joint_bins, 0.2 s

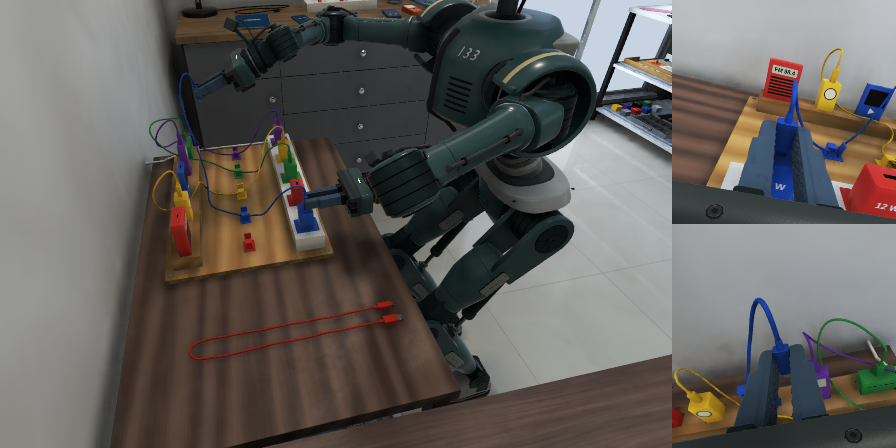R joints 88 35 -82 99 30 -66 -111, 652 -120 243, 91 7 -42, 8 -100 0, 11. L joints 85 27 -133 130 -17 -113 -56, 447 133 97, 100 8 -6, 8 -100 0, 15. Torso joints 291. Base. Camera 519 865 614, -13 -77 -62, -99 17 0

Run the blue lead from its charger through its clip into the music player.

128 128 128 128 128 128 128 0 121 130 131 125 123 131 126 0 129 128 128 128
